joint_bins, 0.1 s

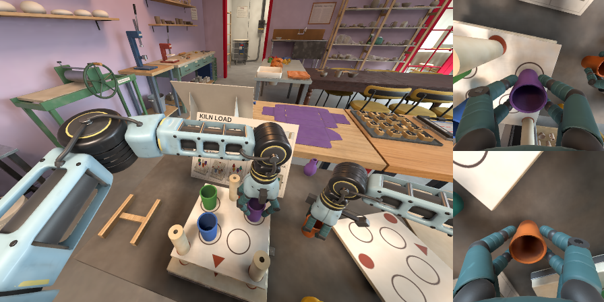R joints 93 69 -104 123 -95 80 85, 393 -254 54, 0 0 -100, -87 50 0, 35, tips 19 -26 131, 19 25 131, -19 25 131, -19 -25 131. L joints 104 8 -94 97 -77 86 -2, 379 -55 155, 0 0 -100, 0 -100 0, 29, tips 19 22 130, 19 -24 131, -19 -23 130, -19 23 131. Torso joints 620. Base. Camera 139 6 551, 77 7 -63, 9 -100 0

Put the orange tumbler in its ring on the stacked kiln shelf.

128 128 128 128 128 128 128 62 128 129 128 128 128 128 128 128 128 128 128 128 128 128 128 128 128 128 128 77 128 130 128 128 126 128 128 126 128 128 130 128 128 128 128 128
